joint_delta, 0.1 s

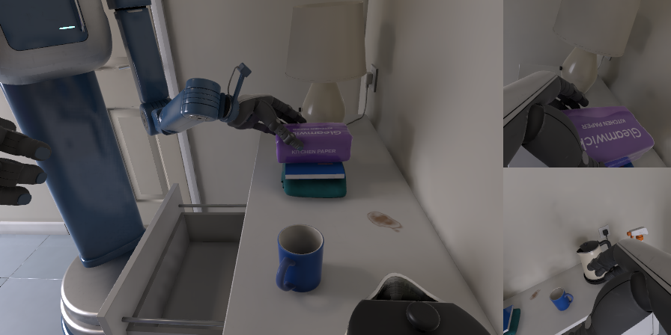R joints 31 49 -26 114 -105 52 -132, 714 -154 1151, -4 79 -61, 100 9 4, 136, tips 21 -16 175, 30 148 177, 6 149 178, -18 150 173, -40 147 146. L joints 3 0 -7 112 -64 -103 134, 609 425 937, 59 52 -61, 66 -75 0, 120, tips 22 2 177, 30 -139 178, 6 -140 178, -18 -139 173, -39 -141 149. Torso joints 489. Camera 1152 -142 1281, -70 52 -49, 63 77 -8

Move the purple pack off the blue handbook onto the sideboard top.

R500500500500501500500500t500500500i500500500m500500500r500500500 L499502505487508511511501t500502500i500500500m500501500r500500500l500500500
